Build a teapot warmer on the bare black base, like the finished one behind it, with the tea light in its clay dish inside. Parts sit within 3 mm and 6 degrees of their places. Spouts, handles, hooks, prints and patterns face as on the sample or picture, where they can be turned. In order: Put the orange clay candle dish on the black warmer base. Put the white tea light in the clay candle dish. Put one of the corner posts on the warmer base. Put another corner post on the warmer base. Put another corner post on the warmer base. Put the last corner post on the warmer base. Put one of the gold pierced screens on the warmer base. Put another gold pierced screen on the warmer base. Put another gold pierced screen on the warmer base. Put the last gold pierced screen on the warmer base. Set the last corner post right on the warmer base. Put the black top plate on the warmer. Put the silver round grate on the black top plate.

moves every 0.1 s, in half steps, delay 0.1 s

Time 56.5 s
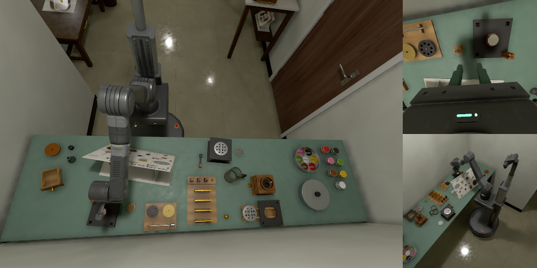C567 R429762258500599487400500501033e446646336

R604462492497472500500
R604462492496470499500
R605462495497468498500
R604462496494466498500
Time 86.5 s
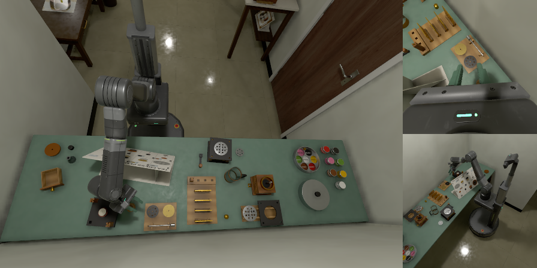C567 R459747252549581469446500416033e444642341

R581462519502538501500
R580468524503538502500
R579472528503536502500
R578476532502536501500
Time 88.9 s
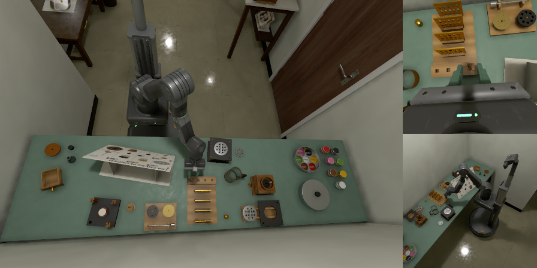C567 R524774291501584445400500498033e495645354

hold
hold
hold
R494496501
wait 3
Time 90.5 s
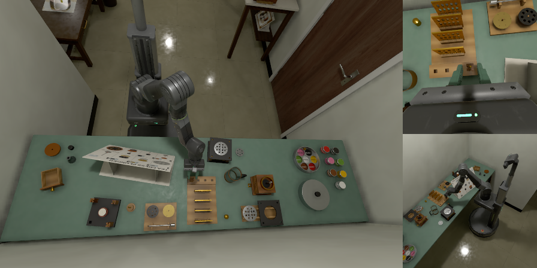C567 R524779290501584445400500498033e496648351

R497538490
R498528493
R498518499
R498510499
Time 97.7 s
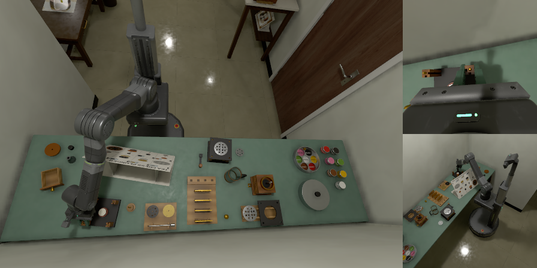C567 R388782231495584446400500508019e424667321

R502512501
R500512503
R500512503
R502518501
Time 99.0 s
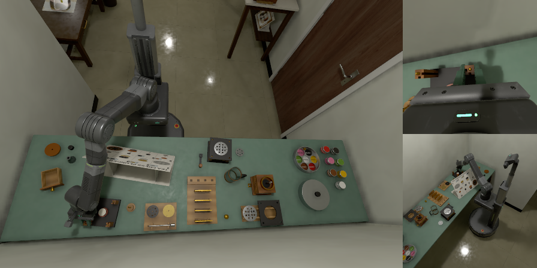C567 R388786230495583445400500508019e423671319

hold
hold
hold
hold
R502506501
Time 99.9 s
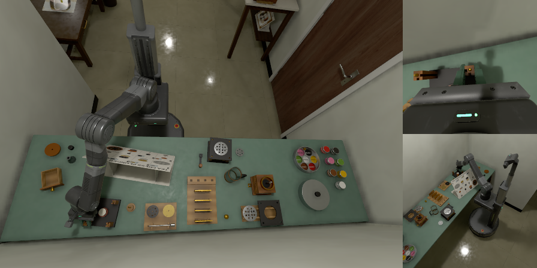C567 R388787230495583445400500509019e424671318

hold
hold
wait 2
R502492501
R503486502
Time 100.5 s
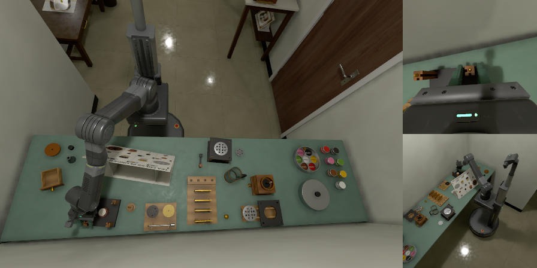C567 R388787230495583445400500509033e424671319

R502474504
R500464503
R502456501
R507456500500500500488
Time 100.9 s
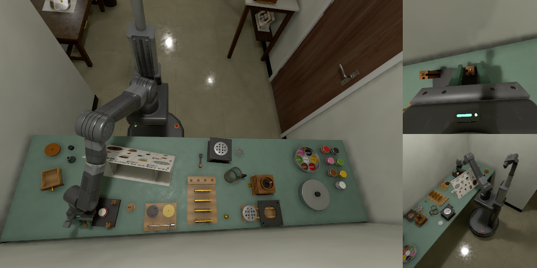C567 R388782230495583445400500509033e424668320

R527466501500496500500
R551478499500490500500
R577488498503484500500
R593492501503480500500
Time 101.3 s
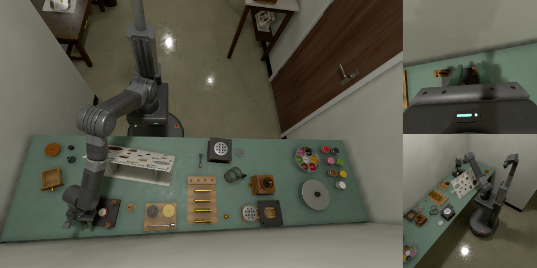C567 R396775230498583445400500504028e430662323

R606492503502476501500
R613494504503472500500
R613494504503466500500
R614496506503464500500
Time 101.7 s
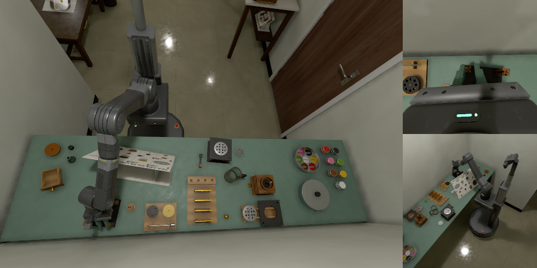C567 R417774230506584447401500487021e437659324

R611496510503464500500
R608496510503462500500
R603496511503462500500
R600496514502462501500
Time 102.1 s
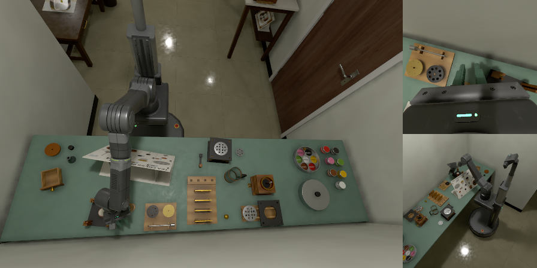C567 R444773232522586454410500456021e448658324

R598496517502462501500
R597496519502462501500
R594496519502462501500
R594496522502464501500
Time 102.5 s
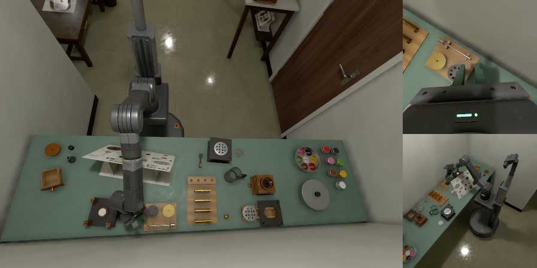C567 R464773235532587462424499435021e454657325

R593498526503464502500
R594498529503462502500
R594498532502462501500
R595500537502462501500
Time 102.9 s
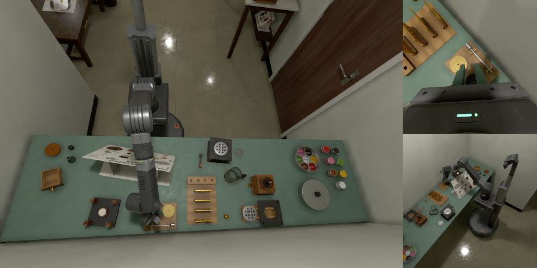C567 R485773240540588474446500416021e463658325

R594502545502462501500
R595502550502464501500
R594502555500466503500
R593502559500468503500
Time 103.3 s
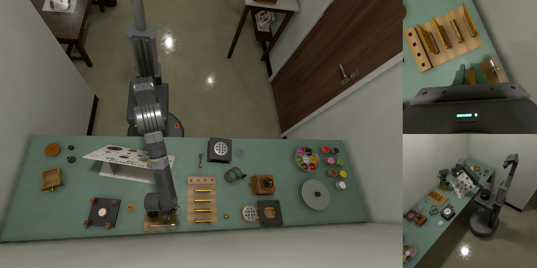C567 R506773249544589487472500404021e473659327

R590504564502470501500
R586508566502474501500
R579512565500480500500
R571516562500484500500
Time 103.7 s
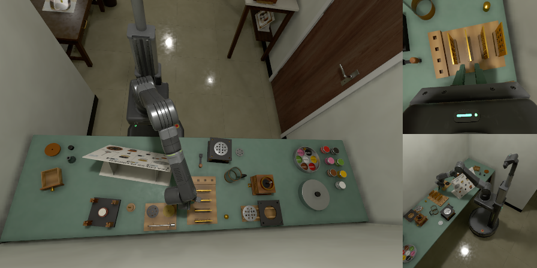C567 R527775263544590498495500400021e484658332

R553518549500490500500
R537518534
R518514519
R505508506
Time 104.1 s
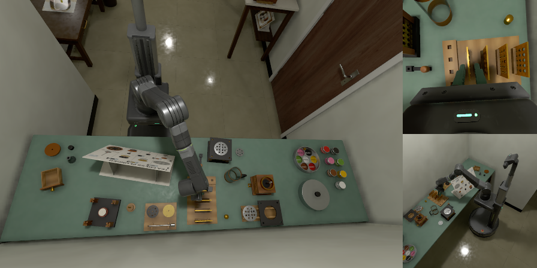C567 R539779274544590501503500400021e492659335

R500502503
hold
hold
hold
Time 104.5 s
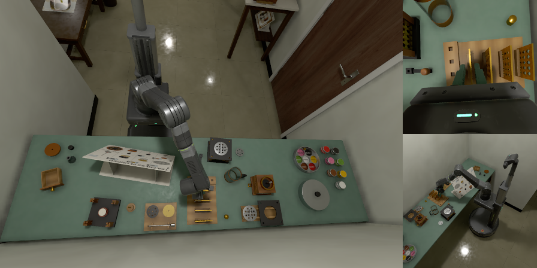C567 R541780275544590501503500400021e493660335

R497498500
hold
R496498502
R494498501
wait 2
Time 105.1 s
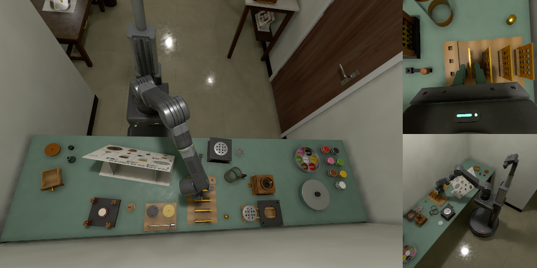C567 R540780274544590501503500400021e493660335

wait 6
R499510502
R500524500
R504532501
R506534502
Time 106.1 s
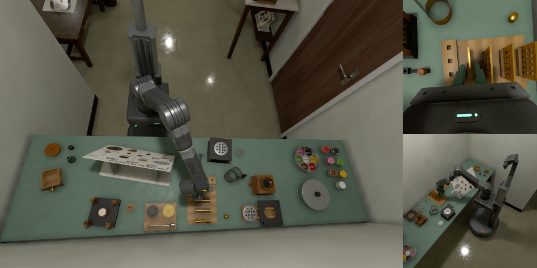C567 R540784274544590501503500400021e493661334

R504526501
R502516501
R500506503
hold
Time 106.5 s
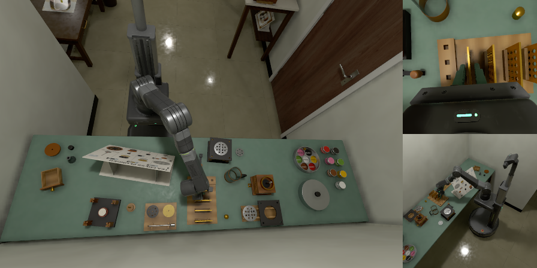C567 R542790274544590501503500400021e495665332

hold
hold
R497498500500500500478
hold
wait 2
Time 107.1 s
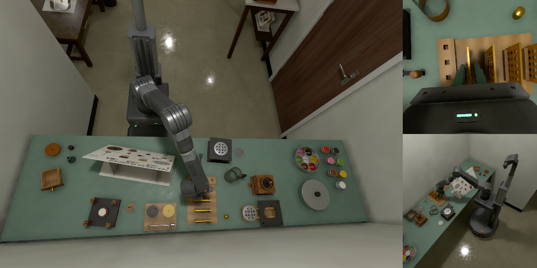C567 R542790274544590501503500400021e496666331

hold
hold
R499496502
R499492502
R499482502
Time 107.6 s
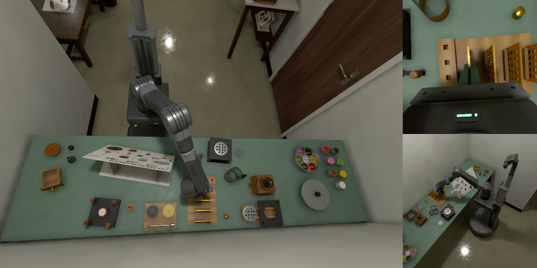C567 R542790274544590501503500400003e496666331

R498472503
R496460502500502500500
R494448498500506500500
R484440485500510500500
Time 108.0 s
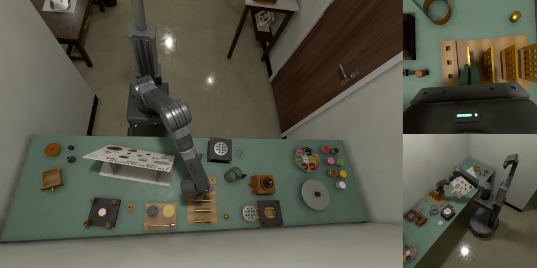C567 R541784274544590501502500400003e494662334

R469438468500516500500
R451446452498522499500
R432460440498528499500
R420474436500532500500
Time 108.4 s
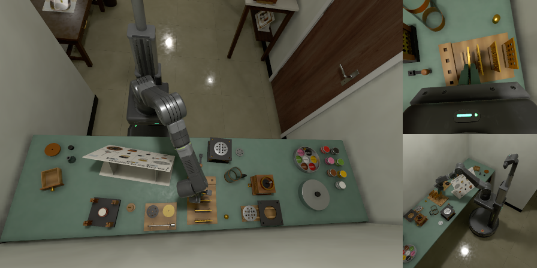C567 R535772267543590495490500401003e488656336

R415484437500536500500
R414490444500538500500
R414492451500538500500
R412494460499536502500
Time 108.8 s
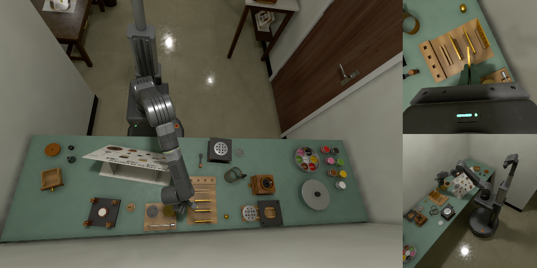C567 R517768253541590484464500407003e479655333

R413496466499536502500
R415496473500538500500
R414496477500538500500
R412496483500538500500
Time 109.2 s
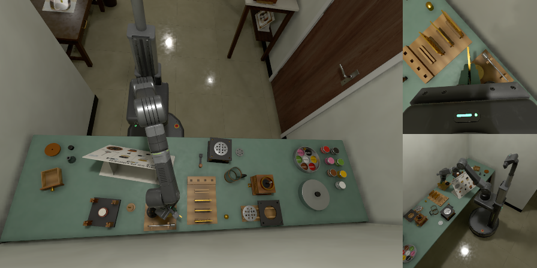C567 R498767245535590473439500421003e472653331

R413496486500538500500
R413496489499538502500
R410496492499538502500
R408496495500536500500
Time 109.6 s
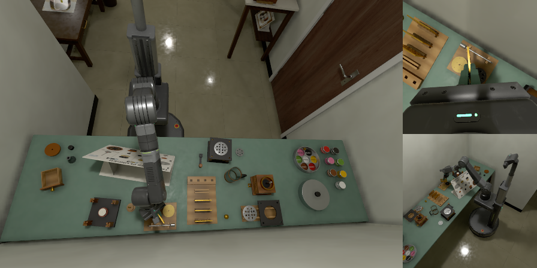C567 R478767241525590464418500442003e465652332

R406496498500536500500
R403496501500538500500
R399496503500538500500
R395496505499536502500
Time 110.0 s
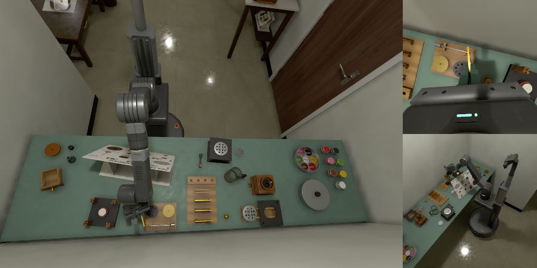C567 R457767240514590459405501468003e457650332

R390496509499536502500
R391496510500534500500
R397498512500528500500
R413502511499520502500
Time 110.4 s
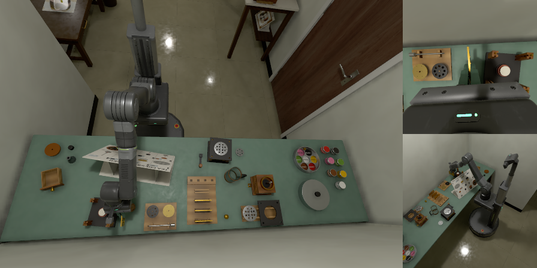C567 R433766241503590456400500495003e448649332

R434506510499514502500
R457506507500510500500
R478506506
hold
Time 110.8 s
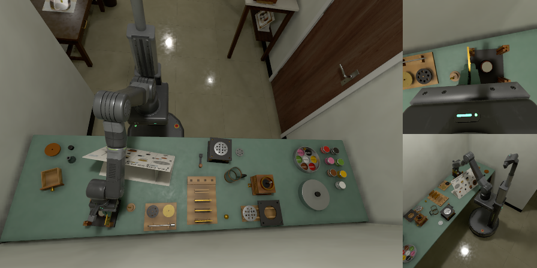C567 R418767243497590456400500507003e442650332

R500500503
hold
hold
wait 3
R505498504
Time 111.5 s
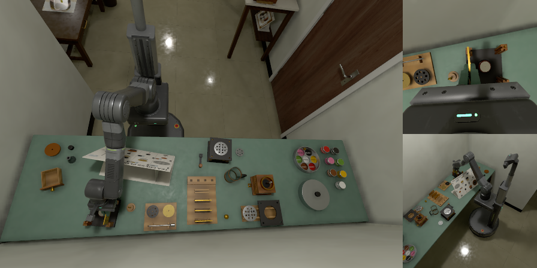C567 R417768243497590456400500508003e441651331

hold
hold
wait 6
R500502503500502500500
R500506503
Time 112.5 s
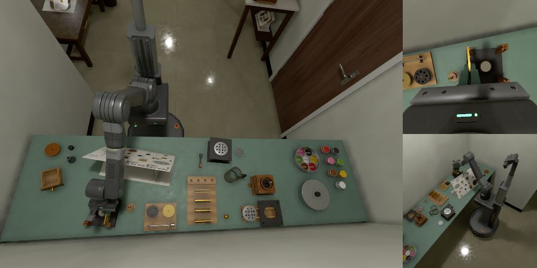C567 R417768243497590456400500508003e441651331

R500510503
R500510503
R500508503
R502504501
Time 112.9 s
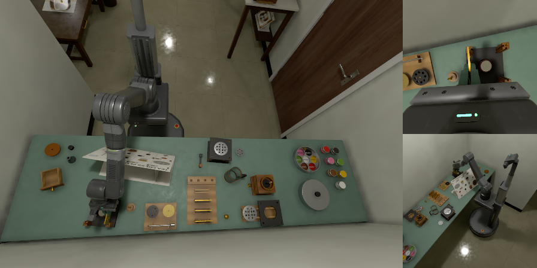C567 R417771243497590456400500509003e441652330

R502502501
hold
hold
hold
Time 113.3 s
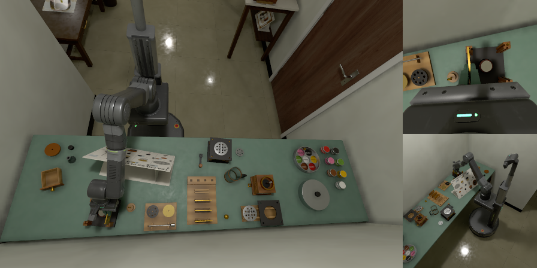C567 R417772243497590456400500509003e441652330

R500508503
R500520503
R499530502
R499536502
R502538501
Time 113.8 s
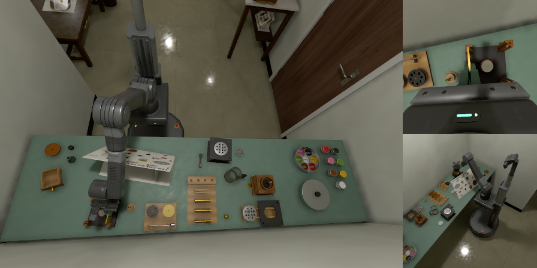C567 R417776243497590456400500509003e441655327

R502536501
R500528503
R500518503
R500512503
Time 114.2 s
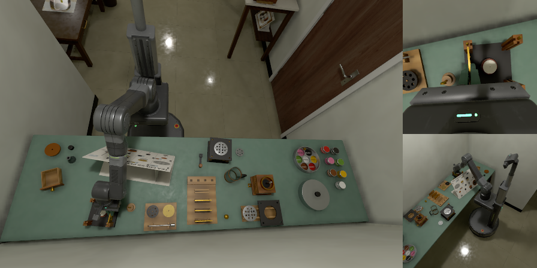C567 R417784243497590456400500508003e441660323

R502506501
R502502501
hold
hold
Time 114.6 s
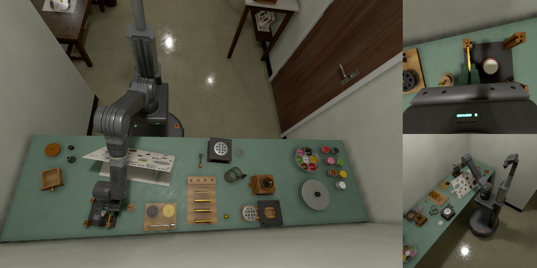C567 R417786243496590456400500509003e441661322

R502504501500500500515
hold
hold
hold
R500502500
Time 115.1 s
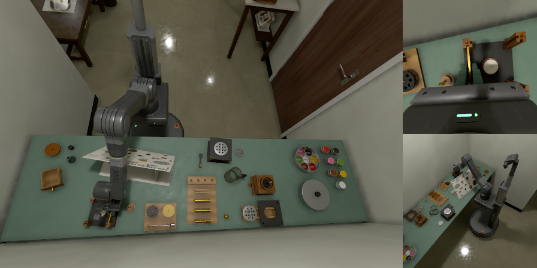C567 R417787243496590456400500509018e441661322

hold
hold
hold
R500498503
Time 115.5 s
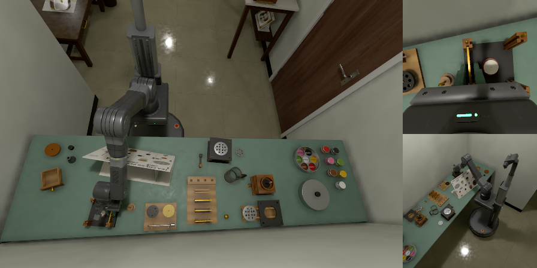C567 R417787243496590456400500509018e441661322

R500496503
R500490503
R500482503
R502470501
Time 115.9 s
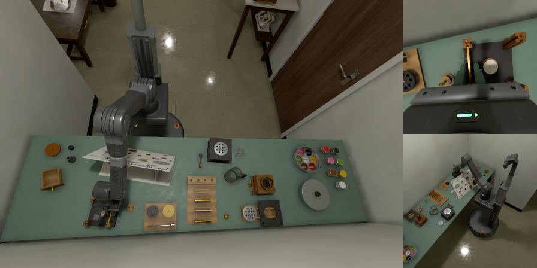C567 R417786243497590456400500509018e441660323

R504454501500498500504
R509440502499494502500
R520434503499488502500
R545442507500482500500
